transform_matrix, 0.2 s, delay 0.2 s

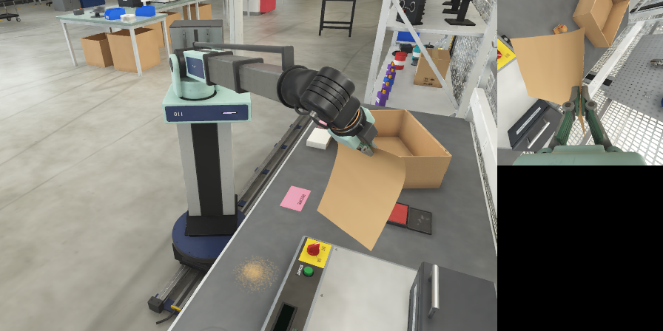R 757 455 1186, -41 58 -71, -40 58 71, 1. Base. Camera 1386 175 1558, -84 2 -55, 3 100 -1
matrix: -0.819 -0.404 -0.407 0.757 -0.574 0.581 0.578 0.455 0.003 0.707 -0.708 1.186; gripper: 0.001
base: 0.000 0.000 0.000

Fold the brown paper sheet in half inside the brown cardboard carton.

matrix: -0.820 -0.404 -0.406 0.757 -0.573 0.580 0.580 0.455 0.001 0.708 -0.706 1.186; gripper: 0.000
base: 0.055 -0.027 0.252
